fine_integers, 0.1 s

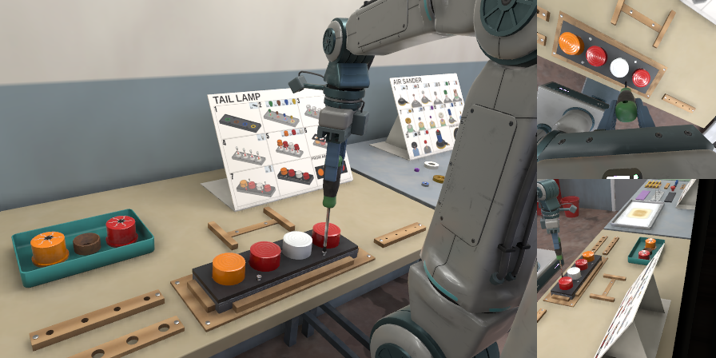R 374 -123 1076, 0 -1 -100, 51 -86 1, 31. Base. Camera -117 388 1351, 74 -55 -40, -57 -82 6
37412,-12259,107572,30202,8290,-25,3112,0,0,0

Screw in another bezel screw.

37337,-12366,107169,31307,1022,78,2138,6,-2,-2
